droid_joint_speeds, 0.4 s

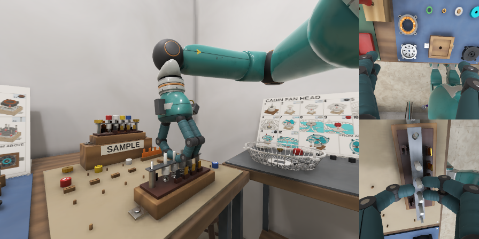R joints 86 90 -52 130 -76 93 63, 363 -272 62, -13 0 -99, -99 0 13, 10, tips 0 -15 129, 12 12 131, -12 13 131. L joints 142 90 -84 108 -60 106 -39, 424 285 271, 0 0 -100, 0 -100 0, 126, tips 0 75 145, 12 -74 147, -12 -74 147. Torso joints 389. Base. Head -46 1. Camera 159 -65 159, 70 -72 -2, -72 -70 0

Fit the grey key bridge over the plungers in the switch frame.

[0.00, 0.00, 0.00, 0.00, 0.00, 0.00, 0.00, 0.94, 0.000, -0.007, 0.003, 0.000, 0.003, 0.001, 0.000, 0.004, 0.003, 0.00, 0.00, 0.00, 0.00, 0.00, 0.00, 0.00, 0.00, 0.000, 0.000, 0.000, 0.000, 0.000, 0.000, 0.000, 0.000, 0.000, 0.000, 0.000, 0.000, 0.000, 0.00, 0.00]
